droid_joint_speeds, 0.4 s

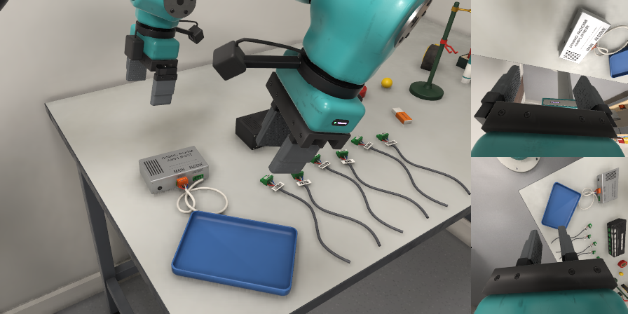R joints -8 31 85 -2 74 35, 621 -226 284, -16 29 -94, 43 88 20, 31. L joints -13 51 72 -20 75 13, 714 164 171, -19 5 -98, -18 -98 -2, 94. Camera 293 -460 574, 58 54 -61, 70 -71 5

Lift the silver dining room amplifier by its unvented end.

[0.08, 0.07, -0.10, 0.39, 0.06, 0.34, 0.67, -0.09, 0.52, -0.65, 0.06, 0.38, -0.18, 0.00]
